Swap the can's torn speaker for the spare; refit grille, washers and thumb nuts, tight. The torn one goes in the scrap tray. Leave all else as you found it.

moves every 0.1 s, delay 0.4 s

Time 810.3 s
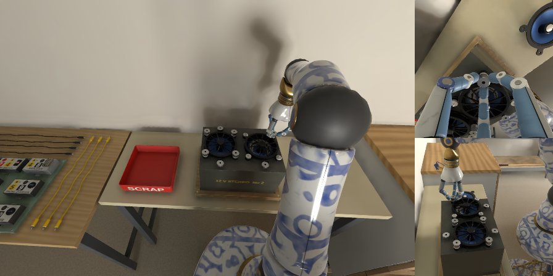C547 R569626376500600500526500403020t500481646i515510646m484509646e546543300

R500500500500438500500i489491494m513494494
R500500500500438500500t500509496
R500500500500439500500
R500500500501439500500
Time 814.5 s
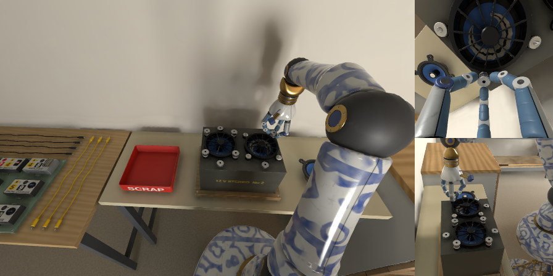C547 R569625376500600500478500598026t500479646i518511646m482511646e558544297

R500499500500561500500
R500500500500562500500
R500500500500562500500
R500500499500561500500
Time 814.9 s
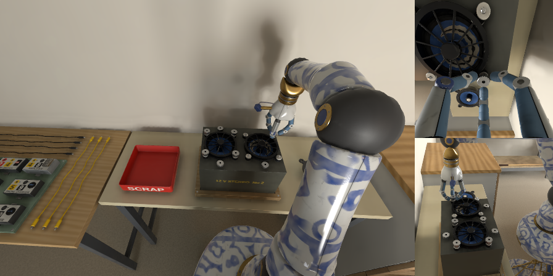C547 R569625376500600500563500578028t500478647i519511646m481511646e554543298

R500499499500561500500e496500501
R500499500500561500500
R500500500500562501500
R500500500500560501500
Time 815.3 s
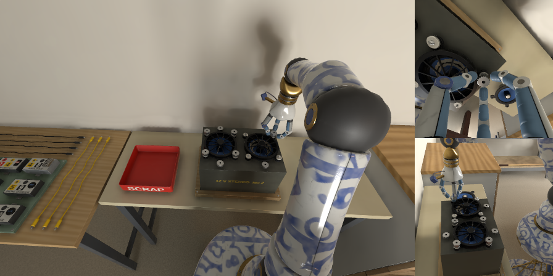C547 R569625376500600500600500499029t500477647i519511646m480511646e551543299

R500500500500553500500
R500500500500542500500
R500500500500525500500
hold
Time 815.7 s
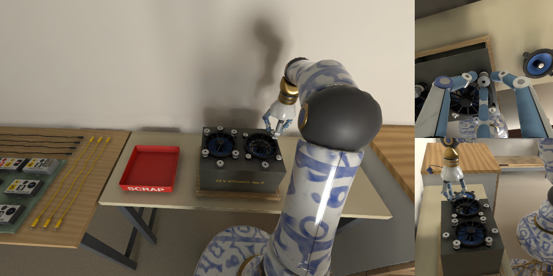C547 R569625376500600500562500421029t500477647i519511646m480511646e548543299

hold
hold
Rt500505500i496498500m504498500
R500501500
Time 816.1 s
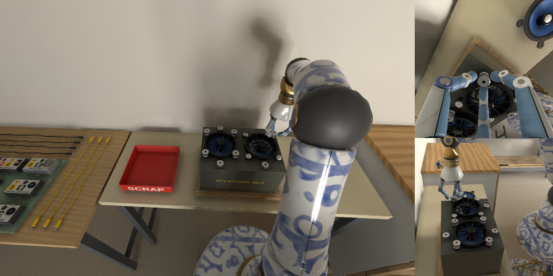C547 R569625376500600500505500400029t500477647i519511646m480511646e546543300

Rt500505500m504498500
R500501500500499500500t500501500i496498500m504498500
R500501500500498500500t500503499i497498499m503498499
R500501500500497500500t500507497i492495496m508496496
R500501500500491500500t500511495i488493493m513493493
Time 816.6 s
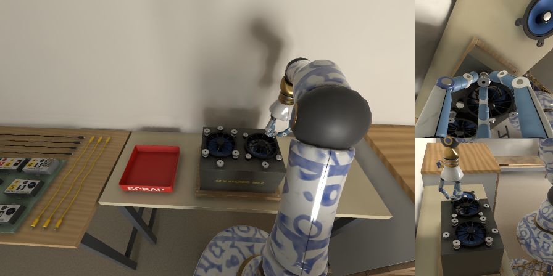C547 R569625376500600500505500400024t500480647i517510646m482510647e546543300

R500501500500481500500t500511495i487493493m514493493
R500500500500463500500m513493493
R500500500500448500500
R500500500500441499500
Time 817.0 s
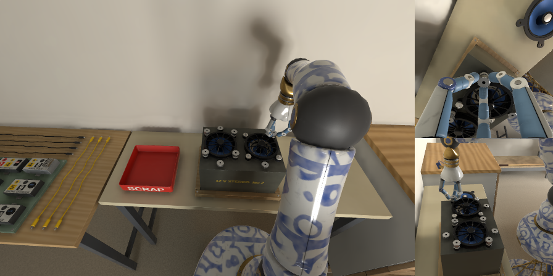C547 R569625376500600500507500400021t500482647i516509646m483509647e546543300

R500500500500439499500i488492493
R500500500500438500500
R500500500500438500500
R500500500500438500500
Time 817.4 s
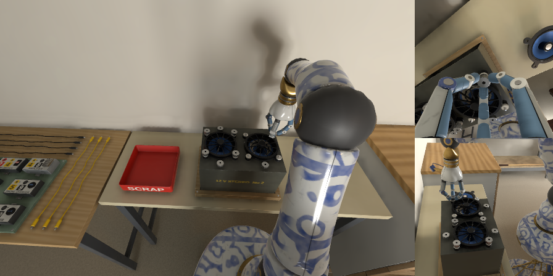C547 R569626376500600500554500416019t500483646i515509646m484509646e548543300

R500500500500439500500
R501500500500439500500
R501501500500439500500
R501501500500438500500e512500498
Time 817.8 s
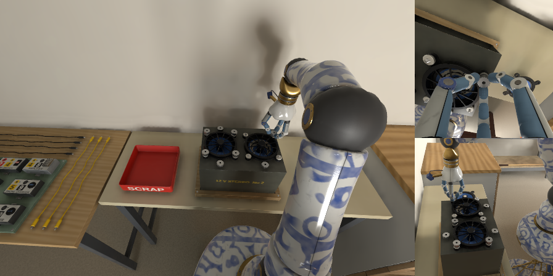C547 R569626376500600500598500478019t500483646i515509646m484509646e550543299

R500500500500438500500
R501501500500438500500
R501501500500439500500
R500501500500439500500
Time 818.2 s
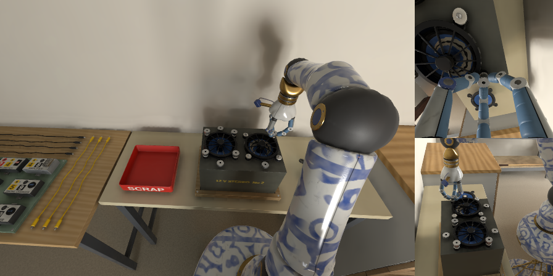C547 R569625376500600500578500563019t500482646i515508646m484509646e554543298

R500501500500439500500
R500501500500439500500
R501501500500438500500
R501501501500438500500
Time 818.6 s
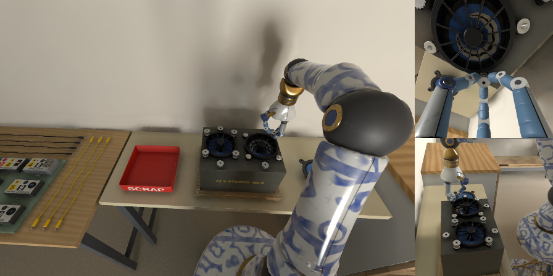C547 R569626376500600500488500599019t500482646i516509646m485509646e558544297

R500501501500438500500e513504498
R500501500501439500500
R500501500501440500500
R500501500500447500500
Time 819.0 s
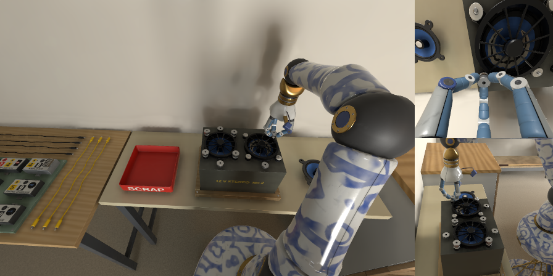C547 R569626376500600500422500562019t500483646i515509646m485509646e562544297

R500501500500457500500
R500501500500475500500
R500501500500491500500
hold
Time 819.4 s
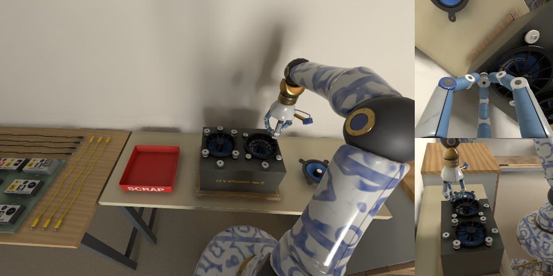C547 R569626376500600500406500467019t500483646i515509646m485509646e567546296

hold
Rt500507497i491494496m509494496
R500500500500503500500t500503499i497498499m503498499
R500499500500511500500t500499500i501500500m499500500
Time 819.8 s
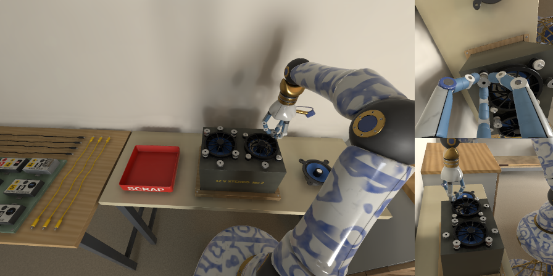C547 R569626376500600500426500432019t500483646i515509646m484509646e569546296

R500499500500521500500t500499500i501501500m499501500
R500499500500538500500t500498500i501501500m498500500
R500500500500552500500t500498500i501502500m498501500
R500500500500559500500i501501499m498500499
R500499500500561500500m500500499
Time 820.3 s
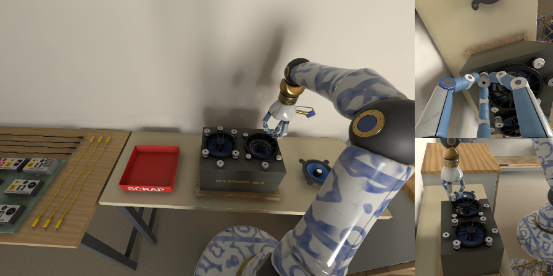C547 R569625376500600500422500437021t500482646i516509646m484510646e569546296

R500499500500561500500t500498500i501501500m499500500
R500500500500561501500
R500500500500561501500m499501501
R500500500500561500500t500499500i501500501
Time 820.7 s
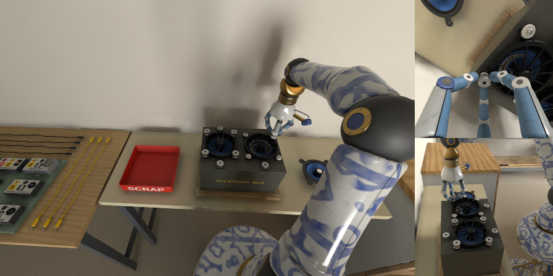C547 R569625376500600500400500499025t500480646i518510646m481511646e564545296

R500499500499561500500i501500501
R500500500500561501500e495500502
R500500500500560500500
R500500500500561500500
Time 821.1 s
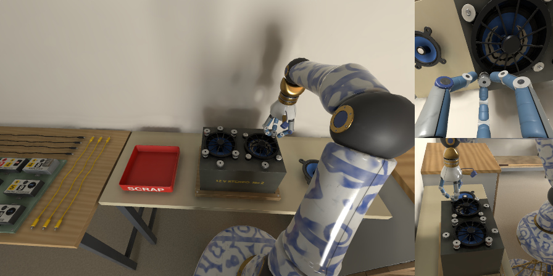C547 R569625376500600500437500578028t500478646i519511646m481511646e560544297

R500499500500561500500
R500499500500561500500
R500499500500560500500
R500500500500561500500
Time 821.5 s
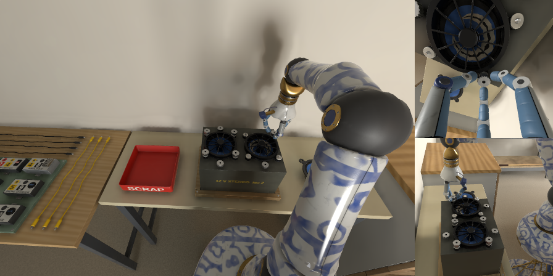C547 R569625376500600500510500600029t500477647i520511647m480511647e557543297

R500500500500561500500
R500500499500561501500
R500500500500561500500
R500499500500561500500
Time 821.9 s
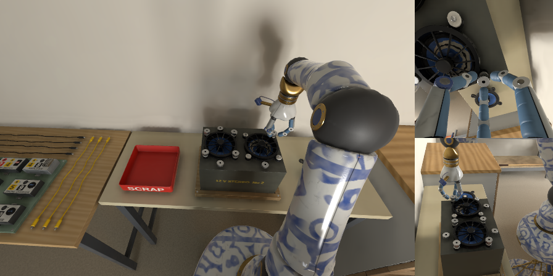C547 R569625376500600500589500546029t500477647i520511647m480511647e553543298

R499499500500561500500
R500500499500559500500
R500500500500552500500
R500500500500542500500e498500501
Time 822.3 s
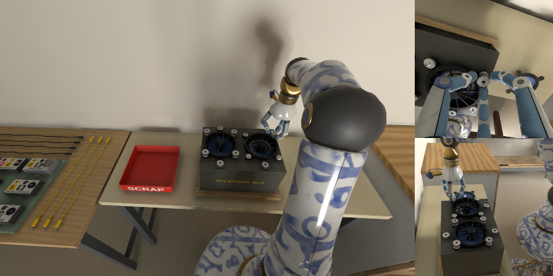C547 R569625376500600500591500459029t500477647i520511647m480511647e549543299

R500500500500525500500
hold
R500500500500502500500
hold
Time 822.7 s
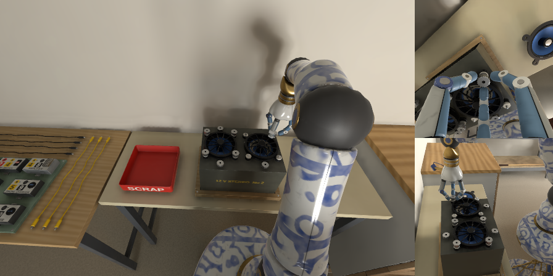C547 R569625376500600500531500405029t500477647i520511647m480511647e546543300

hold
R500500500500499500500t500503500i497499500m502499500
Rt500505500i495497500m504498500
R500501500500499500500m504497500
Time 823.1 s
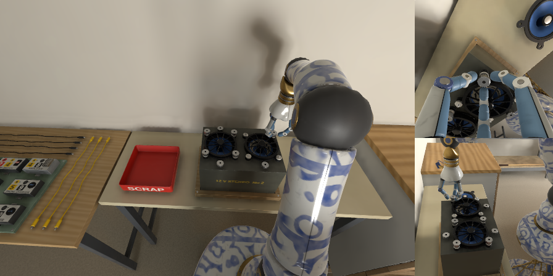C547 R569625376500600500509500400029t500477647i520511647m480511647e546543300

Rt500505500i495497500m504497500
R500501500500498500500t500501500i499499500m501500500
R500500500500497500500t500504498i494496497m506497497
R500501500500491500500t500508496i488493493m511494494
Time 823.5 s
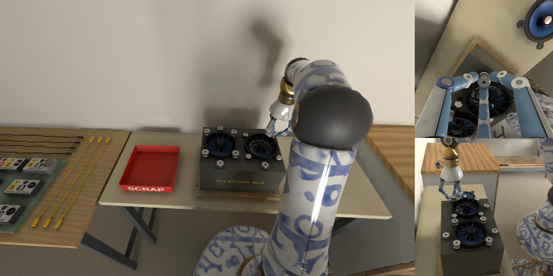C547 R569625376500600500509500400023t500481647i517510647m482510647e546543300

R500501500500481500500t500511494i485491491m514492492
R500500500500464500500t500510495
R500500500500448500500t500507497i491494495m509496496
R500500500500441500500m510496495
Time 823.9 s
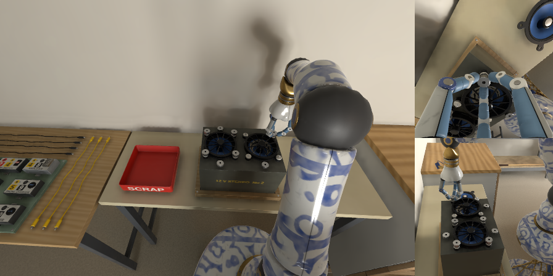C547 R569625376500600500513500401020t500482647i516509647m484509647e546543300

R500500500500439500500t500508496i489493494m512495494
R500500500500439500500t500510496i488492493m513494494
R500500500501439500500i487492493
R500500500501439500500
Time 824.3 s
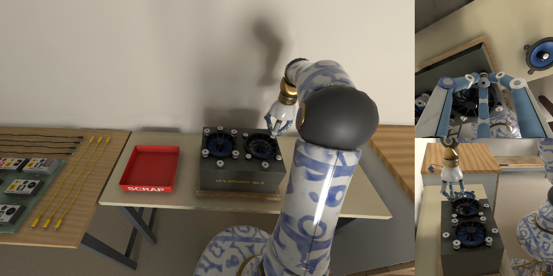C547 R569625376500600500566500425019t500482646i515509646m484508646e548543300

R500500500500439500500m513494493
R500500500500439499500i487491493
R500500500500439500500
R501500500500439500500
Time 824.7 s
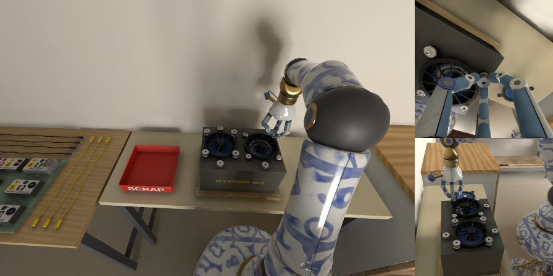C547 R569625376500600500600500493019t500483646i515509646m484509646e551543299

R501500500500439500500e512501498
R501500500500439500500
R501501500500439500500
R500501500500439500500
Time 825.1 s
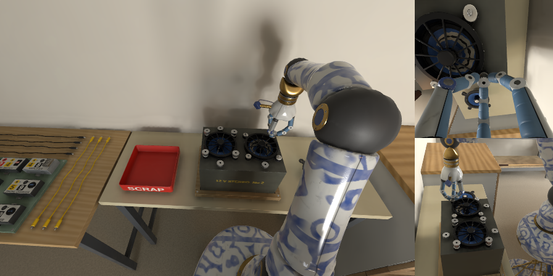C547 R569625376500600500560500580019t500482646i515508646m485509646e554543298

R500501500500439500500
R500501500500440500500
R500501500501439500500
R501501500501439500500
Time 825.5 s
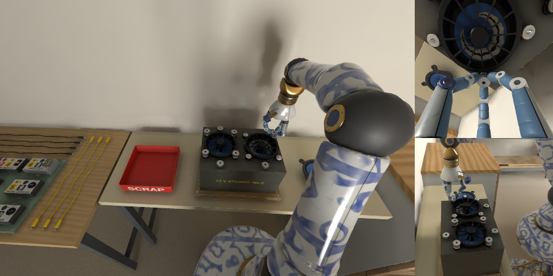C547 R569625376500600500475500597019t500482646i515508646m485509646e558544297

R501501500500439500500
R500501501500439499500
R500501501500440500500t500510495i486493492m512493494e514504499
R500501500500447500500
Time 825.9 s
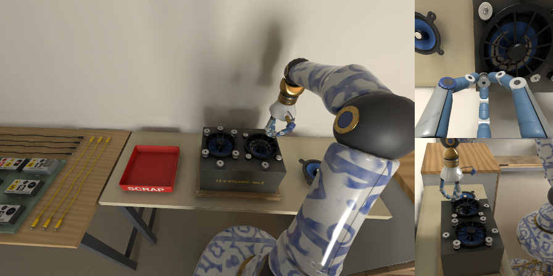C547 R569625376500600500409500542019t500483646i515508646m485509646e562544297

R501501500500458500500
R500501500500475500500
hold
hold
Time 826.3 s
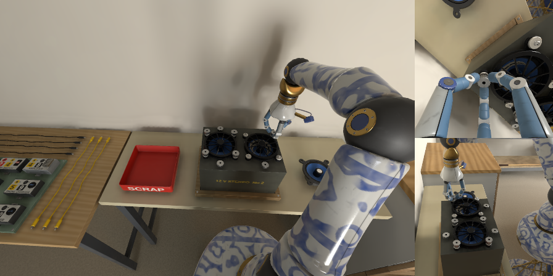C547 R569626376500600500406500467019t500483646i515508646m485509646e567546297

hold
R500499500
R500498500
R500494500t500508496i489493494m510494495
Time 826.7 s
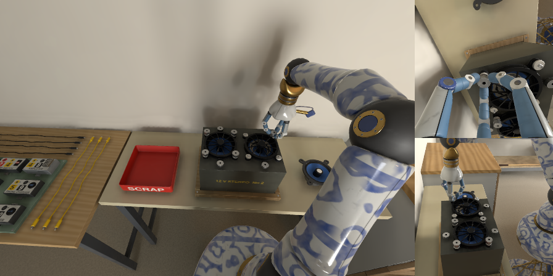C547 R569626376500600500427500432019t500483646i515509646m485509646e569547296

R499490500500501500500t500506497i491494495m508495496
R498489501500506500500
R496491503500514500500t500507497i491495496
R491495506500527500500
R487498509500539500500
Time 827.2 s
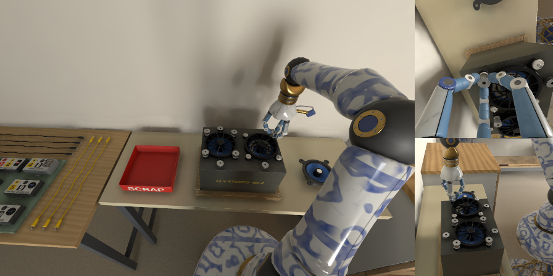C547 R569625376500600500426500432019t500483646i515509646m485509646e569546296

R482499512500547500500t500508497i489494495m509495496
R479500514500551500500t500510496i487493494m511494495
R480500513500551500500t500511495i486492493m512493494
R483500511500547500500
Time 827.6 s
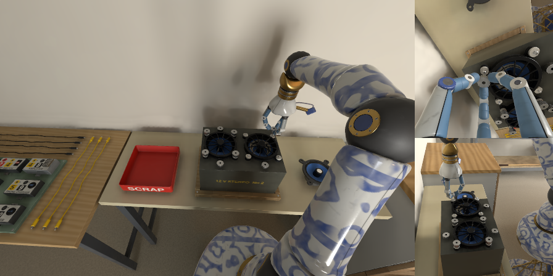C547 R567621377500600500414500449019t500482646i515509646m484509646e567546297

R489502508500536500500
R493506505501524500500
R496514502501513500500
R499520500
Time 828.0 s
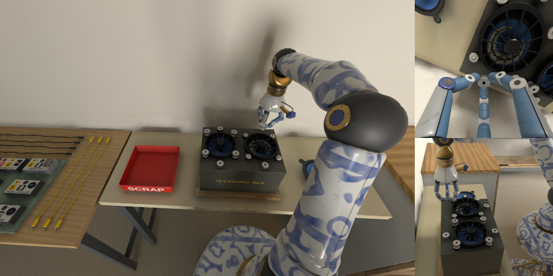C547 R560621382500600500400500509019t500483646i515509646m484509646e561547302

R500519500t500506497i491494495m509495496
R500513500
R500507500
R500504500t500507497
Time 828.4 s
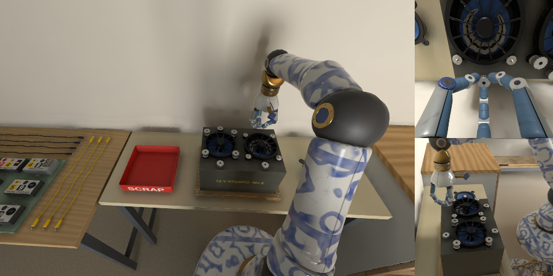C547 R556624385500600500416500554019t500483646i515509646m484509646e558548304

R500502500
hold
hold
Rt500504499i495497498m505497498
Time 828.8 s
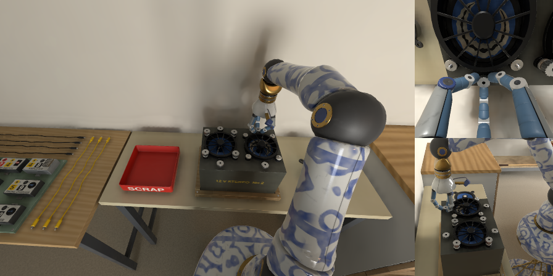C547 R556630385500600500416500555019t500482646i515508646m484509646e558549306

Rt500499500i499500500m501500500
Ri501500500m499501500
R500499500t500498500i501501500m498501500
R500492500t500498500i502501500m498501500
R500483500t500497500i502501500m498501500
R500479500t500497500i503502500m497501500
R500480500i503502500m498501500
R500488500t500498500i503502500m498501500
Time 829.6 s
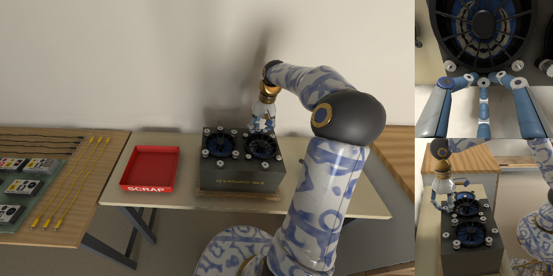C547 R556631385500600500416500555022t500481646i516509647m483510646e558549306

R500495500
Rm499501500
hold
R500500499t500497500i502502500m497502500
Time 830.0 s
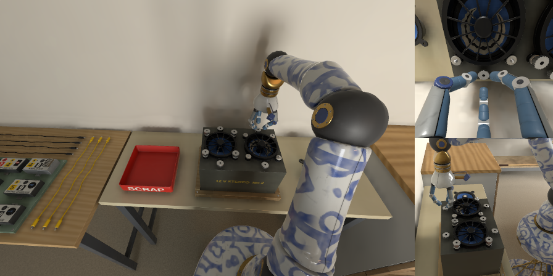C547 R556623385500600500416500555029t500477646i519511647m480511646e558548304

R500498497499506500500t500491500i507504500m493504500
R500496494499514500500t500486500i512507500m488507500
R500497490500526500500t500483500i515509500m485509500
R500498484500537501500t500483500i516509500m484509500
R499499478500545501500t500483500i516509500m484509500
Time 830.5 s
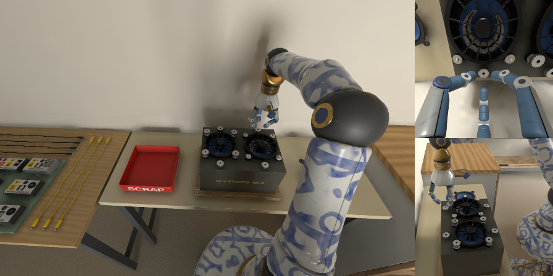C547 R556622385500600500416500555033t500475646i521512647m479512646e558548304

R498500473500548500500t500482500i517509500m484510500
R498500470500549500500t500482500i517510500m483510500
R498499471500548500500t500482500i516510500m483510500
R499499476499546500500t500484500i516510499m484509499
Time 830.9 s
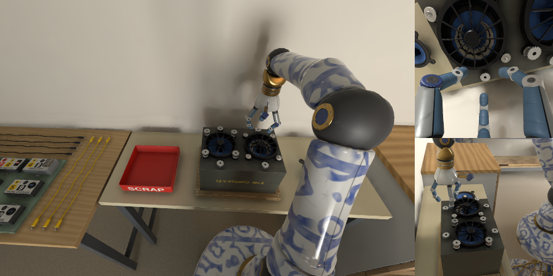C547 R556621381500600500441500580068t500457646i536521647m464521647e555545300

R499500481499543501500t500486500i512507499m488507499
R499500487499532501500t500491500
R500500492500520500500
R500500497500510500500t500500499
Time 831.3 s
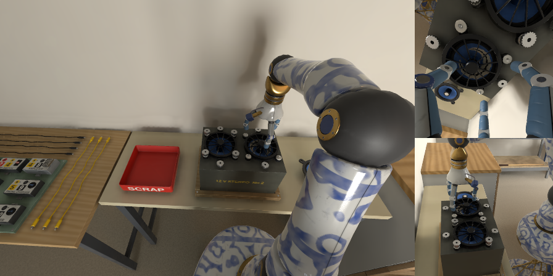C547 R555621370500600501498499600108t500437647i554531647m446531647e550539289

Rt500501500
hold
hold
hold
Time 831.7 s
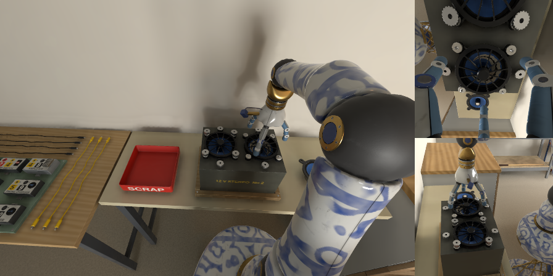C547 R555621363500600500552500585142t500420647i568539646m432539646e548537284

R500503500
R500508500
R501515500
R501519501
R501516500
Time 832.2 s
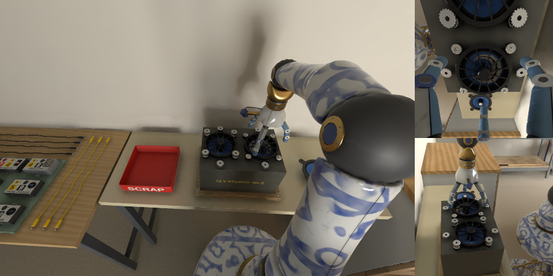C547 R555621363500600500555500584142t500421647i568540646m432540646e548537284

R500511500
R500505500
hold
hold
